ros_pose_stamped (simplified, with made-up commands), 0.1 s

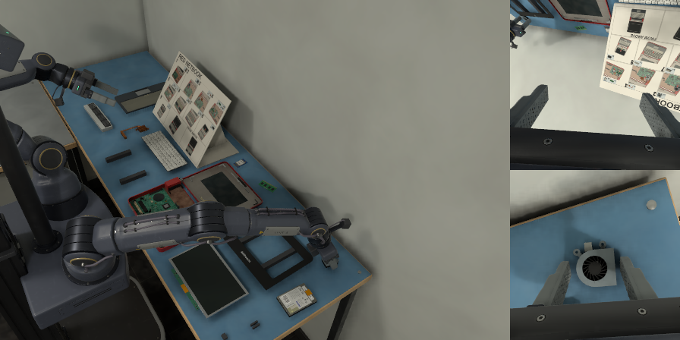R 695 -498 18, 38 -8 -92, -20 -98 1, 59. L 319 230 329, 75 -45 -48, 36 89 -27, 110. Base. Camera -7 -1016 1160, 44 58 -68, 83 -56 5
right_pose: {position: {x: 0.6954, y: -0.4978, z: 0.0177}, orientation: {x: 0.975, y: -0.099, z: 0.198, w: 0.024}}
right_gripper: {position: 0.0587}
left_pose: {position: {x: 0.3186, y: 0.2303, z: 0.3290}, orientation: {x: 0.097, y: 0.855, z: -0.212, w: 0.464}}
left_gripper: {position: 0.1100}
base: {forward: 0.0000, left: 0.0000, turn_left: 0.000}

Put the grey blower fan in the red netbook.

right_pose: {position: {x: 0.6955, y: -0.4982, z: 0.0157}, orientation: {x: 0.975, y: -0.099, z: 0.198, w: 0.024}}
right_gripper: {position: 0.0377}
left_pose: {position: {x: 0.3184, y: 0.2303, z: 0.3290}, orientation: {x: 0.097, y: 0.855, z: -0.212, w: 0.464}}
